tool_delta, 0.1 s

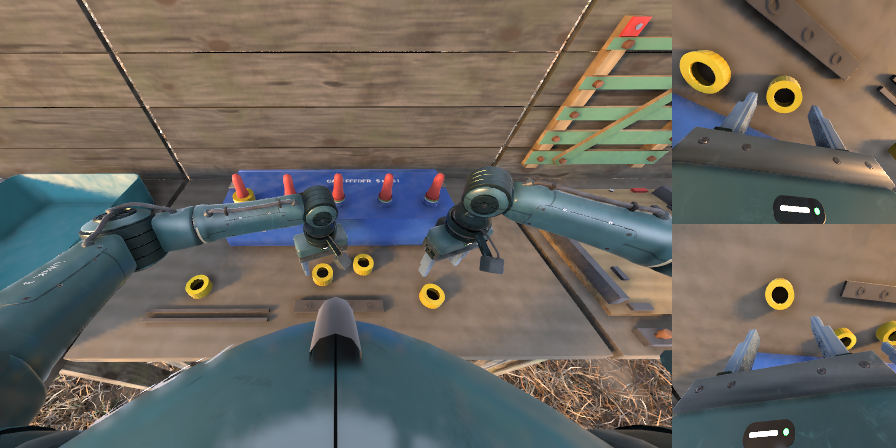R 231 431 268, 0 100 0, -94 0 -33, 72. L -35 495 306, -1 100 1, -94 -1 -35, 72. Base. Head 0 48. Camera 554, 0 74 67, 100 0 0

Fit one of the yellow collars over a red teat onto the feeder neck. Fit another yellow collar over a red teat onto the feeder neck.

R521498543500501499500 L500500500 E500499
